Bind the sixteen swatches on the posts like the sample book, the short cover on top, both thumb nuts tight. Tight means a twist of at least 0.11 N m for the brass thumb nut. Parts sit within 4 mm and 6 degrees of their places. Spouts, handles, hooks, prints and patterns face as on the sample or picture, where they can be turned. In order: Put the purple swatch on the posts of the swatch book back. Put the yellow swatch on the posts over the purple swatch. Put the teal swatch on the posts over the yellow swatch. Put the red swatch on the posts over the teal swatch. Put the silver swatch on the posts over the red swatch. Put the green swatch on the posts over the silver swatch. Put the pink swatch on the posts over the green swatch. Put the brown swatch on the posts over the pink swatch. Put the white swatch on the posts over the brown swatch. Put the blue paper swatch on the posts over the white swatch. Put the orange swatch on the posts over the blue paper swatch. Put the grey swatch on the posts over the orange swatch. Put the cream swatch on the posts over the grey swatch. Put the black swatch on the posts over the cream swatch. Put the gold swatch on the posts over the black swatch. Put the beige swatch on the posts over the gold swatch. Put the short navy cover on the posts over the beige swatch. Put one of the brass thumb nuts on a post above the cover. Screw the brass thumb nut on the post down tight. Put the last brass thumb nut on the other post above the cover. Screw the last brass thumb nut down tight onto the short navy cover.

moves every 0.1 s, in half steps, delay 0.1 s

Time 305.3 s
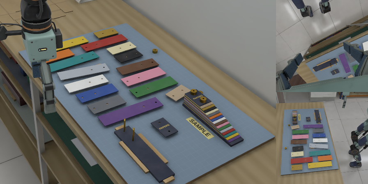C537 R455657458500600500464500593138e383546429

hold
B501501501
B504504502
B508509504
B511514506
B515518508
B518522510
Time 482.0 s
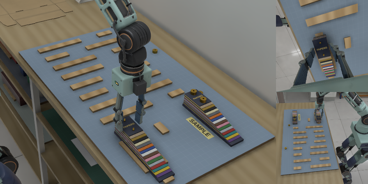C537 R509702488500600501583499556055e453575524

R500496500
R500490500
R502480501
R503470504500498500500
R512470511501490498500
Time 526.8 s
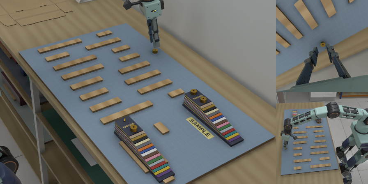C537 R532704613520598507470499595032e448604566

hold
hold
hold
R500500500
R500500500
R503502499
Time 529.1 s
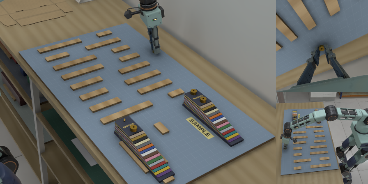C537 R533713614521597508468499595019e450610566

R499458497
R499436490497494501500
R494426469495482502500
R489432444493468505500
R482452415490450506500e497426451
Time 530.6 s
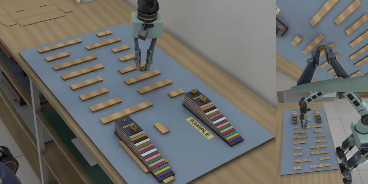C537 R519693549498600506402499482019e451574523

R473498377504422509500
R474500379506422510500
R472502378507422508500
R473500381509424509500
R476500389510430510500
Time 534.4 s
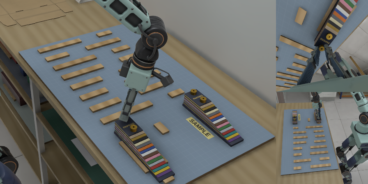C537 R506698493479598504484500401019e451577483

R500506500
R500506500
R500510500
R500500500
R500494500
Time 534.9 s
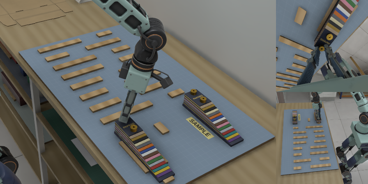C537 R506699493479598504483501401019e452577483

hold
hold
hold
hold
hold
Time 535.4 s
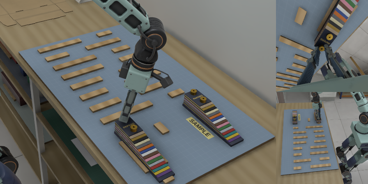C537 R506699493480598504484501401019e452577483

R500502500
R500504500
R500506500
R500506500
R500506500
R500510500
R500500500
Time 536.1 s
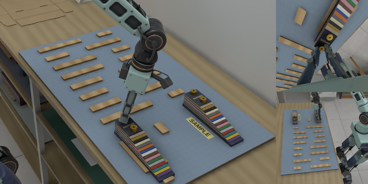C537 R506699493480598504484500401019e452577483

hold
hold
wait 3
R500500500500500500510
R500500500500500500509
hold
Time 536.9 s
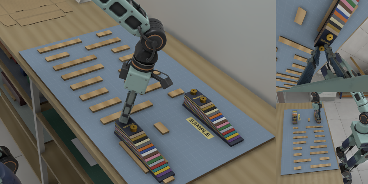C537 R506699493480598504483501401019e452577483

hold
hold
R500500500500500496500
R500502500499500490500e486486492
R500500500497502480500e472474489
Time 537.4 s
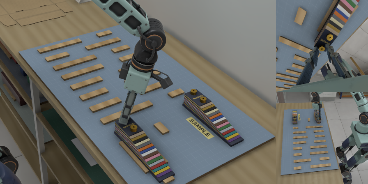C537 R506700493481598504484501401028e451577483

R500500500495502472500
R497500501495500475500
R497500501497500485500
R501500498499500493500
hold
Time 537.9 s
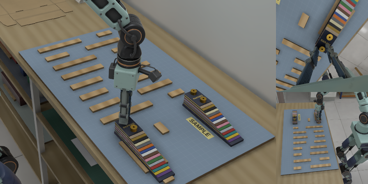C537 R506700493500600500483500401028e444569483

R499500502
R499500502500500500487
hold
hold
hold
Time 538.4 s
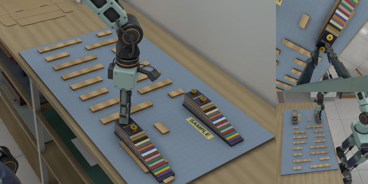C537 R506700493501600500483501401020e443568483

hold
hold
R500500500500526500495
R501502498500556500500
R500502500500580500500
R500502500500596500500
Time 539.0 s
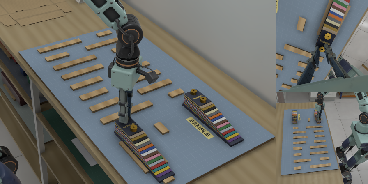C537 R506700493501600500463501407019e444568485

R500502500499602502500
R500502500500604500500
R500502500500606500500
R500502500500606500500
R500502500500604500500
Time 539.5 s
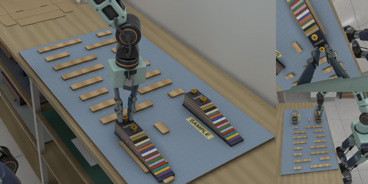C537 R506700493501600500403501477019e445567494

R500502500500602500500
R500502500500604500500
R500502500500604500500
R500502500500606500500
R500502500500606500500
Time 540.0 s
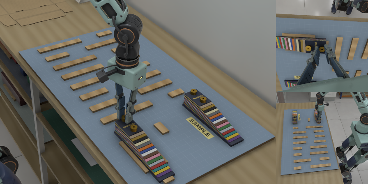C537 R506700493501600500428501569019e446566503

R500502500500606500500
R500502500500604500500
R500502500500604500500
R500502500500604500500
R500502500500604500500
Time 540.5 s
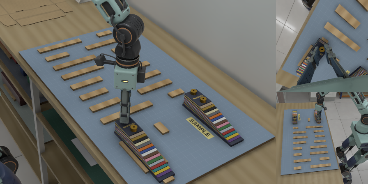C537 R506700493501600500520500598019e447568513

R500502500500604500500
R500502500500604500500
R500502500500606500500
R500502500500604500500
R498504499500604500500
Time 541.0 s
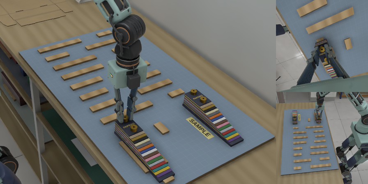C537 R506700493500600500593499536019e449571523

R498502499500604500500
R498502499500606500500
R498502499498604499500
R498504499498604499500
R498504499500604500500e507528542
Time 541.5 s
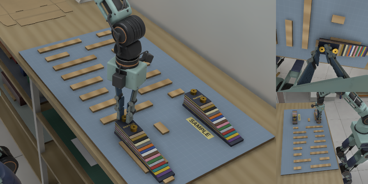C537 R506700493501600501581500441019e450575532

R498504499500604500500
R498504499499604502500
R500502500500600500500
R500502500500586500500
R500502500500566500500
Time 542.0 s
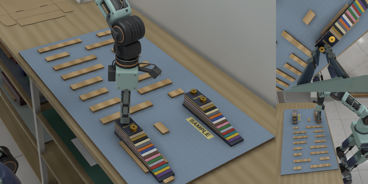C537 R506701493501600500495501400019e451582542

R500502500500538500500
hold
hold
R500502500500500500510
R500502500500500500509
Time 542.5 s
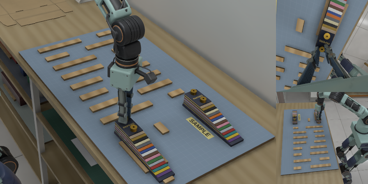C537 R506701493501600500464501407019e452584545

hold
hold
R500500500500494500500
R500500500500470500500
R500500500500442500500
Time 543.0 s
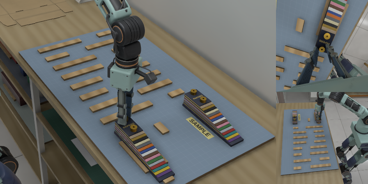C537 R506701493501600500465501406029e452584545

R499500497499414502500
R500500500499394502500
R500500500500386500500e495476468
R500500500500384500500
R500500500500382500500
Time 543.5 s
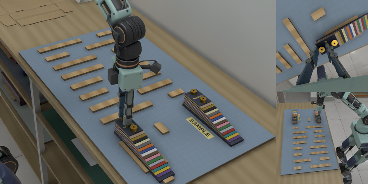C537 R506701493501600500546500411028e451579538

R500498500500384500500
R500498500500386500500
R500500500500384500500
R502500501500384500500
R500500500500384500500
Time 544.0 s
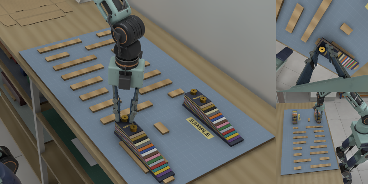C537 R506701493501600500600499502028e449572526

R500500500500384500500
R500500500499384502500
R500500500499384502500
R500500500500386500500
R500500500500384500500
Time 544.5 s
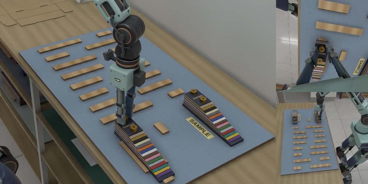C537 R506701493500600500543500590028e448569515

R500500500500384500500
R500500500500384500500
R500500500500384500500
R500500500500386500500
R500500500500386500500
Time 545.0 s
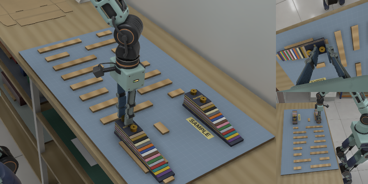C537 R506700493501600500439501579028e446567504

R500500500500386500500e496500469
R500500500500384500500
R500500500499384502500
R498500499499384502500
R500500500500386500500
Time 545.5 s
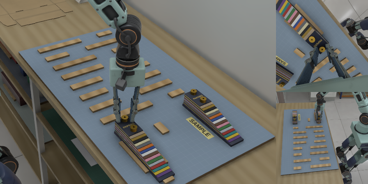C537 R506700493501600500402501480028e445567495

R500500500502388501500
R500500500502402501500
R500500500500426500487
R500500500500460500500
R500500500500488500500
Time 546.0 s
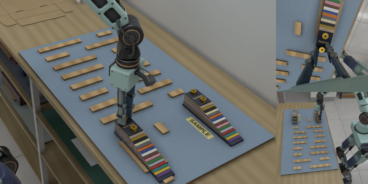C537 R506700493501600500459500409027e444569485

hold
hold
R500500500501500498495
hold
hold
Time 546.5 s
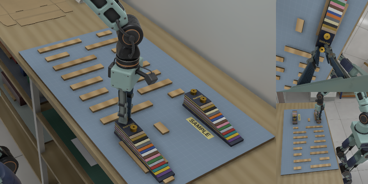C537 R506700493501600500464501407019e444569484

R500500500500528500500
R500500500500558500500
R500500500500582500500
R500500500500600500500
R502500501500606500500
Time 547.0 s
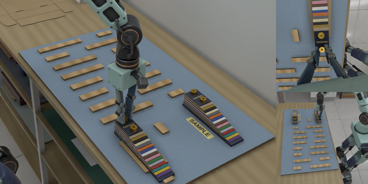C537 R506700493501600500424501434019e444568488

R502500501500608500500
R500500500500606500500
R500500500500608500500
R500500500500610500500
R500500500500608500500
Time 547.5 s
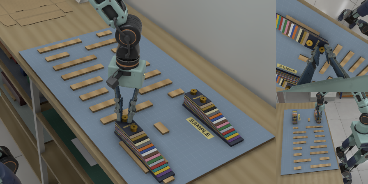C537 R506700493501600500405501531019e445567498

R500500500500608500500
R500500500500606500500
R500500500500606500500
R500500500500610500500e506506544
R500502500500608500500
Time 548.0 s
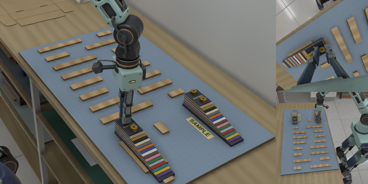C537 R506700493501600501478500598019e447567507

R500502500500608500500
R501502498500608500500
R501500498500608500500
R501502498500608500500
R498502499500608500500
